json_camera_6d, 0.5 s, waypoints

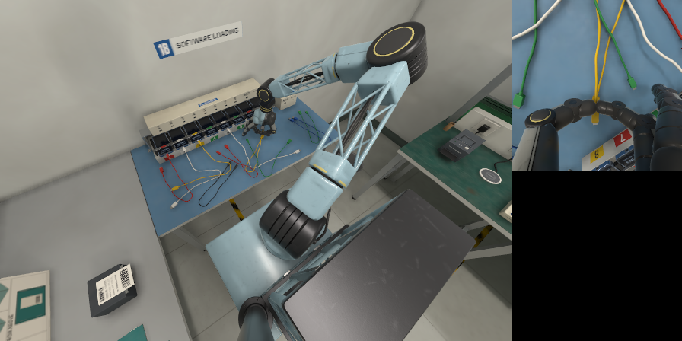R 36 -210 1049, -8 51 85, -98 -22 4, 0, tips 0 -12 158, 30 101 173, 0 7 161, -30 102 173. Base. Camera 1631, 0 -53 -85
{"arm": {"position": [0.036, -0.210, 1.049], "rotation": [-0.208, 0.830, -0.518, -0.975, -0.218, 0.042], "gripper": 0.000, "thumb": [0.000, -0.012, 0.158], "index": [0.030, 0.101, 0.173], "middle": [0.000, 0.007, 0.161], "ring": [-0.030, 0.102, 0.173]}, "base": [0.000, 0.000, 0.000]}

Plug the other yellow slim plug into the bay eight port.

{"arm": {"position": [0.054, -0.237, 1.056], "rotation": [-0.041, 0.832, -0.553, -0.996, -0.077, -0.042], "gripper": 0.000, "thumb": [0.000, 0.003, 0.148], "index": [0.030, 0.095, 0.176], "middle": [0.000, -0.017, 0.144], "ring": [-0.030, 0.096, 0.176]}, "base": [0.000, 0.000, 0.000]}
